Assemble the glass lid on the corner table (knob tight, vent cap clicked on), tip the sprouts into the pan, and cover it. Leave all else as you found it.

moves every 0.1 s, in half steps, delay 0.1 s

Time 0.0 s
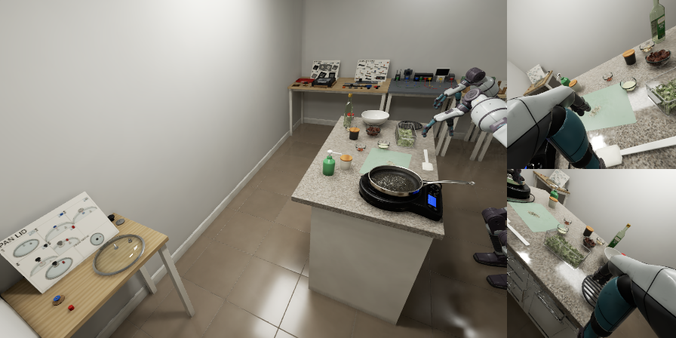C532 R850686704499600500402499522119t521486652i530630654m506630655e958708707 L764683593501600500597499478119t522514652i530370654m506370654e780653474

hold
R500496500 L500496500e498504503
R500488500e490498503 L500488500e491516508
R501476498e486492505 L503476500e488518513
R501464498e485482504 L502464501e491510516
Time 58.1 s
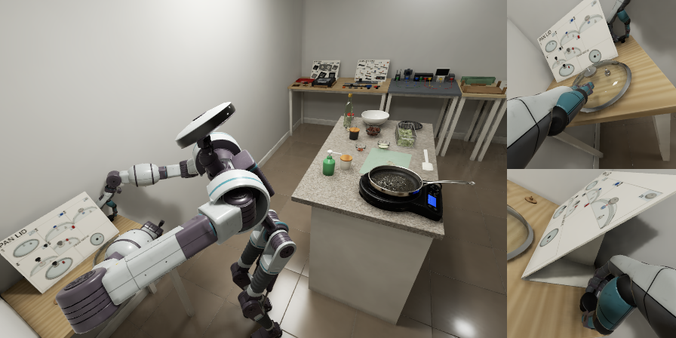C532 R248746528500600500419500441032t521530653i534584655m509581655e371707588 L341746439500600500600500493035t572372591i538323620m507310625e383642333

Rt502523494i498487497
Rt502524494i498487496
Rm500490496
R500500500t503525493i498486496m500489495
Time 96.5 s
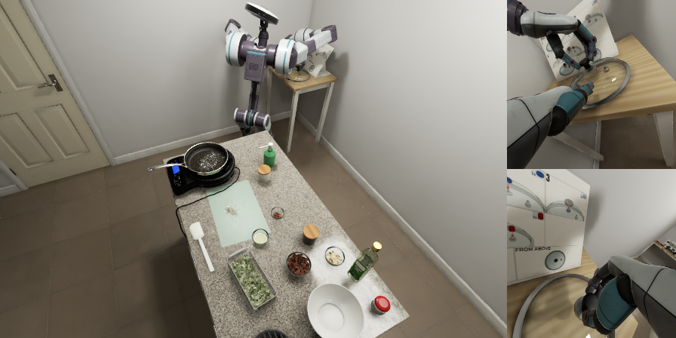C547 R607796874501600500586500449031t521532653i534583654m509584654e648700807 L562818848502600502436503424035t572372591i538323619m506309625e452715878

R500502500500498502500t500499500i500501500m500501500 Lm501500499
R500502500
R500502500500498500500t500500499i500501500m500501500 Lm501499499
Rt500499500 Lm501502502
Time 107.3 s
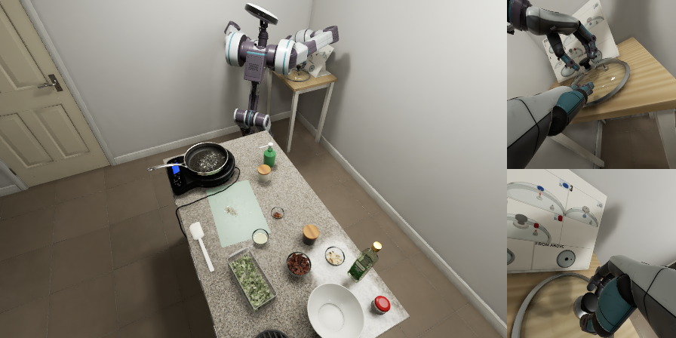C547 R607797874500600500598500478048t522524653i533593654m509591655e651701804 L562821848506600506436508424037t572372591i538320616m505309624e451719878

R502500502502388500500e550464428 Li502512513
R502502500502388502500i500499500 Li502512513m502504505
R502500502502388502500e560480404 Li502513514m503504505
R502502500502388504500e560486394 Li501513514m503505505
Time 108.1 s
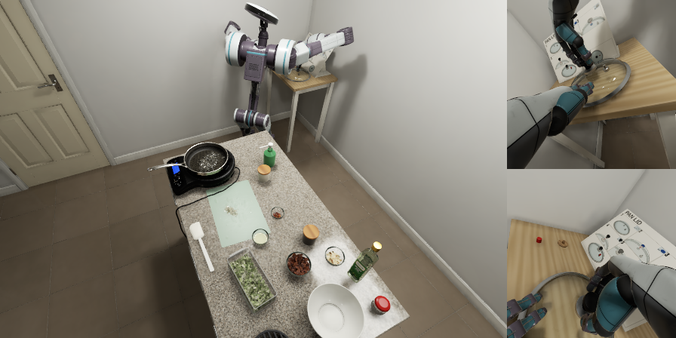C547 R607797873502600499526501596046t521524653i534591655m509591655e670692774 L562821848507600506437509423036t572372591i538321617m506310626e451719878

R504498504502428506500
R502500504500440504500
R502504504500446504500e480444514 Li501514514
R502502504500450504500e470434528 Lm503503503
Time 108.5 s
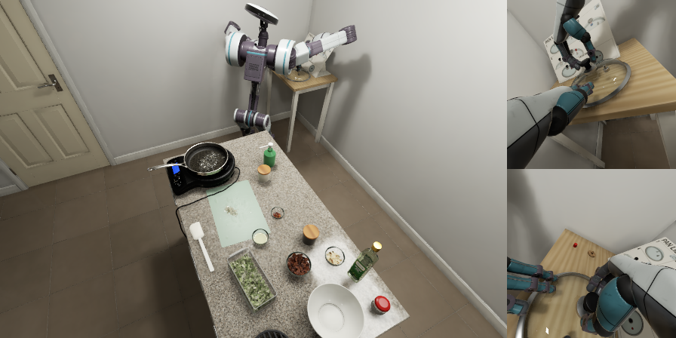C547 R607797873501600500476501597047t521524653i534591655m509591655e671686767 L563821848507600506437509423035t572372591i538322618m506311626e451719878

R504500504500458502500e474446524 Li501515515
R506500506500466502500e490484512
R504502504500470502500e512528492 Lm503503504
R504502504498470502500e528566478 Li500516515
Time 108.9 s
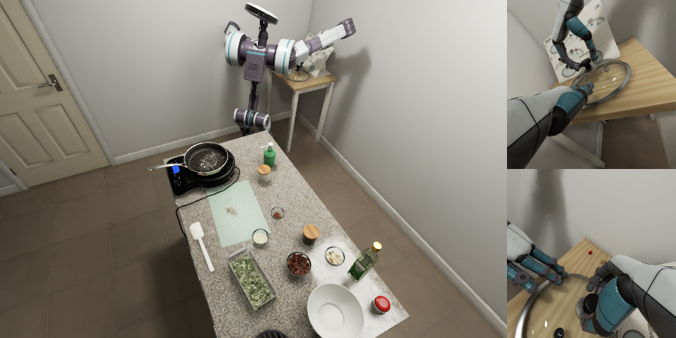C547 R607796873501600500450500587047t521524653i534591655m509591655e667677771 L562821848507600506437509423035t572372591i538322618m507311626e451719878

R504504502498468502500e532582474 Lm502502503
R504502502500468502500
R504502502500464500500 Li500516515
R502498504500452500500 Lm503502502
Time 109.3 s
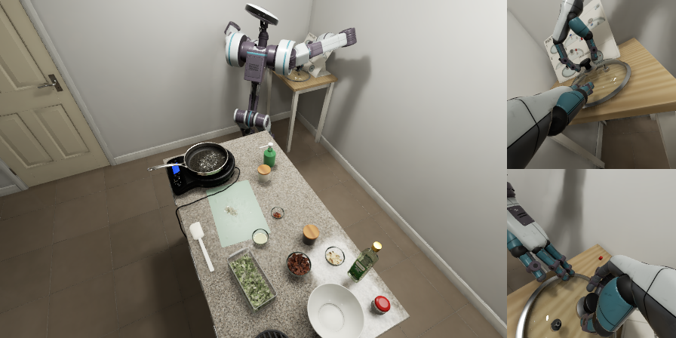C547 R607797873500600500432500574047t521524653i534591655m509591655e672690767 L563821848507600506437509423035t572372591i538322618m506311627e451720878

R502504502500440502500 Li500516516
R504506502500434502500
R504504504498422502500e482544552 Lm503501501
R502504504498406500500 Li500517516
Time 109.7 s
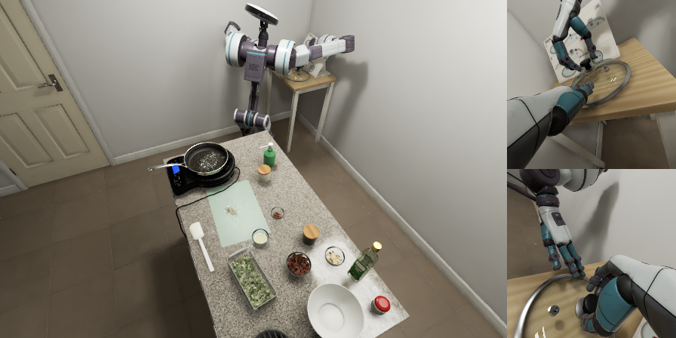C547 R607796873500600501408500540047t521524653i534591655m509591655e674703768 L563820848507600506437509423035t572372591i538322618m506311627e451720878

R500502506498394500500e458524590
R502508504498390500500e448518602 Li500517516
R502504506498388498500e440506604
R502504504498390498500 Lm503500500
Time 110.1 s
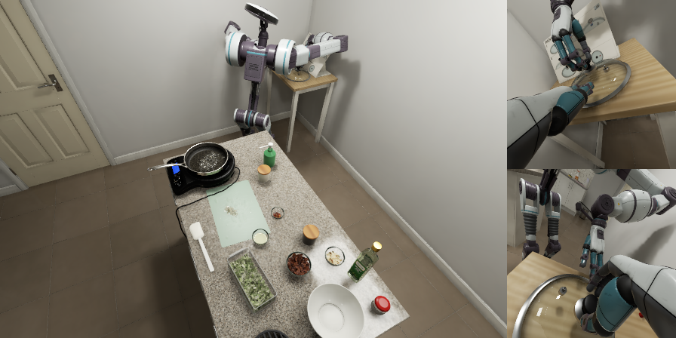C547 R607796873499600502405499468046t521524653i534591655m509591655e667709783 L563820848507600506437509423035t572372591i538322619m506311627e451719878

R502502504496424496500e452498572
R502504504496466496500
Li500518517
hold
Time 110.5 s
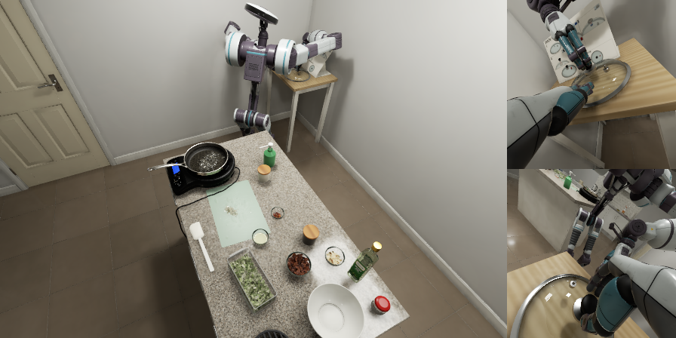C547 R607796873499600500428500431047t521524653i534591655m509591655e658709796 L563821848507600506436509423035t572372591i538322619m506311627e451719878

hold
Lm503500499
hold
R504504504 Lm502499499
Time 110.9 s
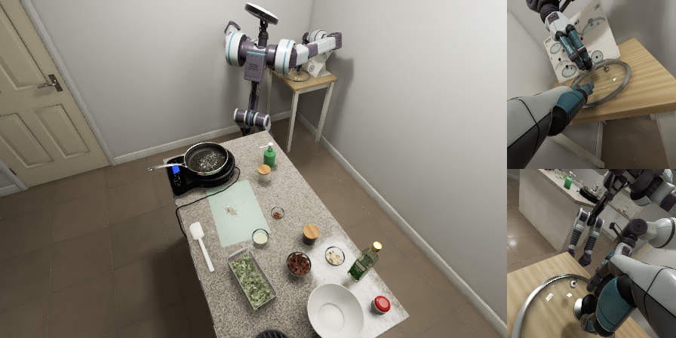C547 R607796873500600500428500431047t521524653i534591655m509591655e658709797 L563820848507600506437509423035t572372591i538322619m507311626e451719878

Li500519517m502501501
Lm502501501
Li500519518m502500500
Lm502500501
hold
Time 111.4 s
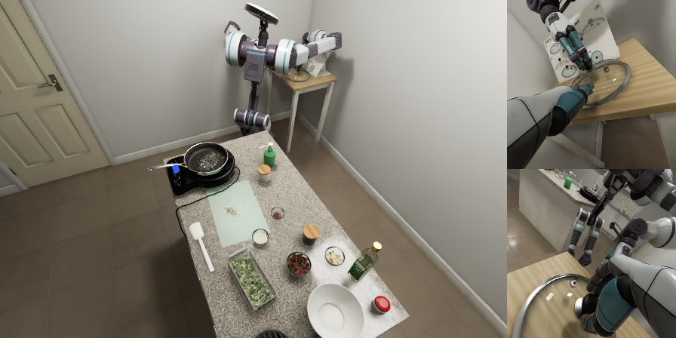C547 R607797874500600500428500431047t521524653i534591655m509591655e658709797 L563820848507600506436509423034t572372591i537323619m507311626e451719878

Rt500503500i500496500m500497500 Lm501500500
Rt500505500i500494500m500495500
Ri500494500m500495500
R502504504500502500500t500499500i500494500m500495500
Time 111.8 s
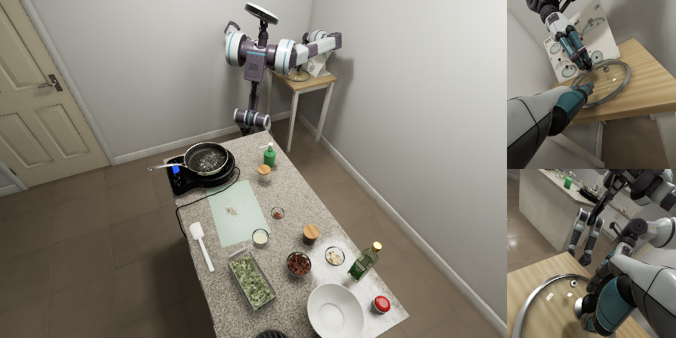C547 R607797874500600500428500431041t521526653i534588655m509588655e658709797 L563820848507600506436509423035t572372591i537322619m507311626e451719878

Rt500499500i500494500m500495500
Ri500494500m500495500
R502502502500502500500t500504499i499497499m500498499 Li501520518
Rt501517496i499493497m499494497
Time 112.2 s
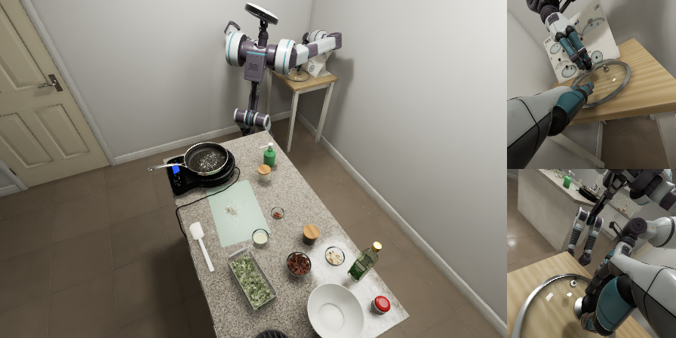C547 R607797874500600500427500431036t521526653i534582655m509583655e658709797 L563820848507600506436509423035t572372591i537322619m507311626e451719878

R504504504500520500500t503529493i498487496m499489495
R502502502500558500500t503532491i498485495m499486494e532498454 Lm501499500
R502502502500594500500t503527493i498486496m500487496
R502502500500610502500t502523494i498487496m500489496e556492408
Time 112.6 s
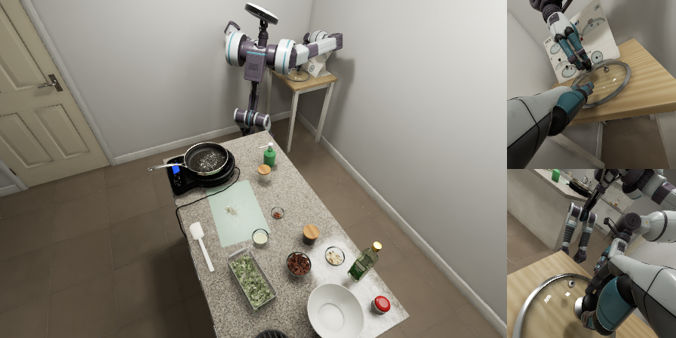C547 R607797874501600500416501445032t521530653i534581654m509582654e661709793 L563820849507600506436510423035t572372591i537323619m507310626e451719878

R502504502502612502500t503526493i498486496m500487496 Lm501500500
R502504502502608502500t504530492i498485496m499486495e546474404
R502504500502602502500t504531490i497484495m499485494
R502504500502586502500t505531491e524460436
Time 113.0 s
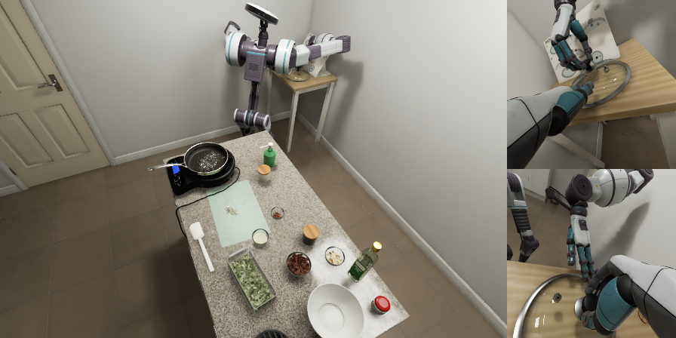C547 R607797874501600499402501518031t520530653i534580654m509583654e671706775 L563820848507600506436509423035t572372591i537323619m506310626e451719878

R502504500502570502500 Li501519517m501500499
R502504502502562500500e502444478
R502504502502558500500 Lm501500499
R502504500502550500500 Lm501499497
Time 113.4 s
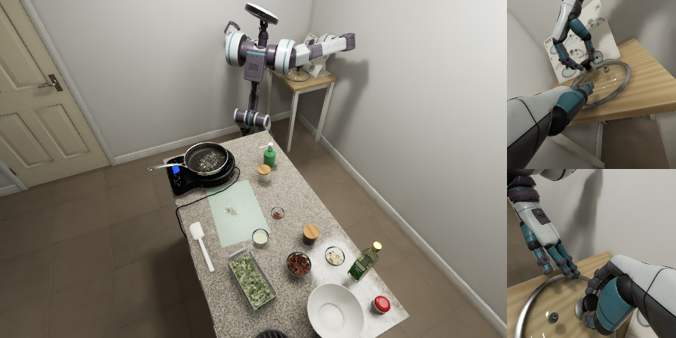C547 R607797874500600499424500566031t519530653i534580654m509583654e673697766 L563820849507600506436510423034t572372591i537323620m506311627e451719878

R502504500500542500500 Lm501498496
R502504500500538498500e484450512 Lm501498496
R502504500500538498500t509531491m499484494e496482500 Lm501498495
R502504500500540500500e512520484
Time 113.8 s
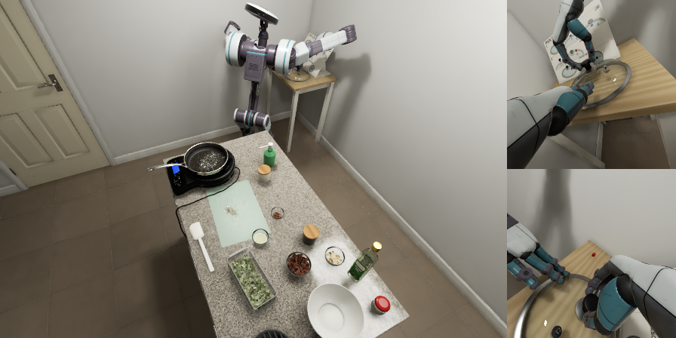C547 R607797874500600500448500586031t518530653i534580654m509583654e671685767 L563820849507600506436510423034t572372591i538323620m506311627e451719878

R504504500500546500500e522560474 Lm501497494e522482502
R504504500500554498500e526592470 Lm500499497
R504504500500562498500e522588476 Lm499502503
R504504502500566498500 Lm499503505
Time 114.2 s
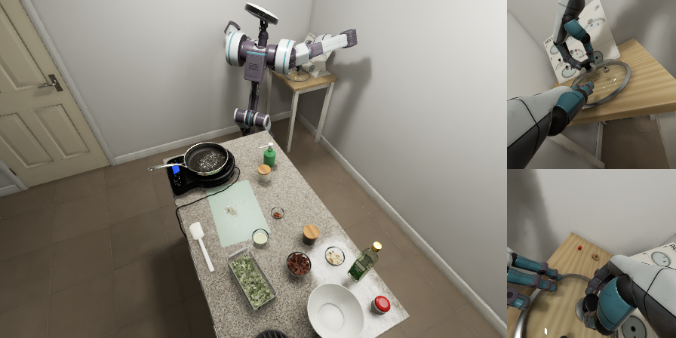C547 R607797874500600500477500597031t517530653i534580654m509584654e674694763 L563820849507600506436510424036t572372591i537323620m507308621e451719878

R504504502500566498500t511531491 Li501518516m499503505
R504502502500564498500e490518532 Lm500500502
R504502500500564498500 Lm500501501
R504502500500566498500t514531491e480506552 Lm501500500
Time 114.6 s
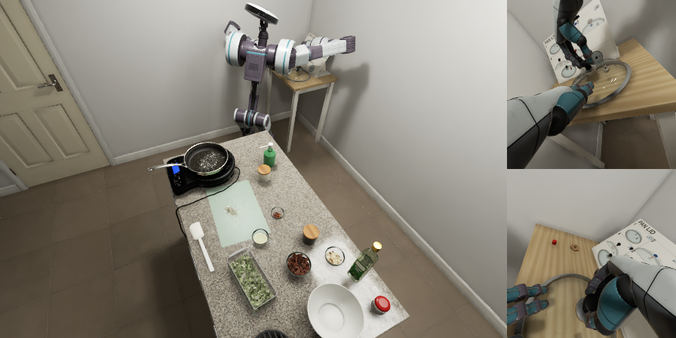C547 R607797874499600500520500598031t516531652i534580654m509584654e674703765 L563820849507600506436509424035t572372591i538323619m506310626e451719878

R504502502500552498500 Li501519517m501499498
Lm501500500
R502502502498510498500t517532490m499482493 Li501519518
hold
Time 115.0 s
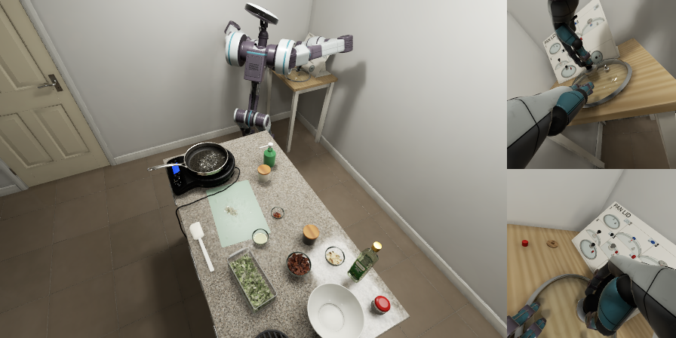C547 R607797874499600501549500587030t514530652i534579654m509584654e672704772 L563820849507600506436509424035t572372591i538322619m507310625e451719878

Rt519532490
R502502502500508500500
R502502502500520500500 Li500519518m499500500
R502502502500534500500
